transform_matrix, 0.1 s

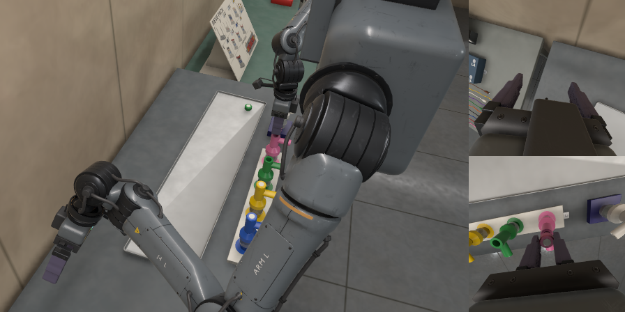R 157 -359 167, 0 0 -100, 0 -100 0, 28. L 502 298 221, 33 35 -88, 16 -94 -31, 94. Base. Camera 100 701 1010, 12 -72 -68, -96 -25 9
right matrix: 1.000 0.001 0.002 0.157 0.001 -1.000 0.004 -0.359 0.002 -0.004 -1.000 0.167; gripper: 0.028
left matrix: 0.930 0.160 0.330 0.502 0.038 -0.937 0.346 0.298 0.365 -0.310 -0.878 0.221; gripper: 0.094
base: 0.000 0.000 0.000

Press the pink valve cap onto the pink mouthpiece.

right matrix: 1.000 0.002 -0.001 0.158 0.002 -1.000 -0.002 -0.359 -0.001 0.002 -1.000 0.167; gripper: 0.000
left matrix: 0.930 0.160 0.330 0.502 0.038 -0.937 0.347 0.298 0.365 -0.310 -0.878 0.221
